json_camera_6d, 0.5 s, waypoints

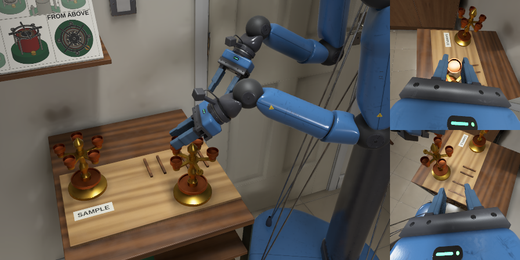R 74 -116 1179, -52 85 2, -78 -49 39, 45. L -49 23 1028, -81 51 30, -9 -62 78, 33. Base. Camera 845, 0 -81 -59
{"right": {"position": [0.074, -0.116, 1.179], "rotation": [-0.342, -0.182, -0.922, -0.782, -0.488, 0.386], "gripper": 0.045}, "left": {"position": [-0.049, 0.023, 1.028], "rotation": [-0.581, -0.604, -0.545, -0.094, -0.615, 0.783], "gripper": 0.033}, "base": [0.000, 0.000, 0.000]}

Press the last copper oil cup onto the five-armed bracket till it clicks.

{"right": {"position": [0.074, -0.116, 1.179], "rotation": [-0.342, -0.182, -0.922, -0.782, -0.489, 0.387], "gripper": 0.045}, "left": {"position": [0.008, 0.076, 1.020], "rotation": [-0.694, -0.497, -0.521, -0.184, -0.577, 0.796], "gripper": 0.000}, "base": [0.000, 0.000, 0.000]}
